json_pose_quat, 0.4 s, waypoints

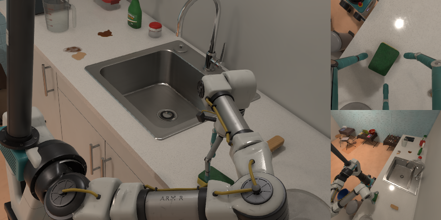R 526 -185 981, 0 0 -100, 98 19 0, 104, tips 0 -58 200, 50 29 200, -50 29 200. Base. Camera -173 -773 1852, 50 62 -60, 81 -58 8
{"arm": {"position": [0.526, -0.185, 0.981], "rotation": [0.001, 0.638, 0.770, 0.000], "gripper": 0.104, "thumb": [0.000, -0.058, 0.200], "index": [0.050, 0.029, 0.200], "middle": [-0.050, 0.029, 0.200]}, "base": [0.000, 0.000, 0.000]}

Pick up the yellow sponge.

{"arm": {"position": [0.529, -0.185, 0.938], "rotation": [0.002, 0.638, 0.770, 0.001], "thumb": [0.000, -0.059, 0.200], "index": [0.051, 0.029, 0.200], "middle": [-0.051, 0.029, 0.200]}, "base": [0.000, 0.000, -0.001]}
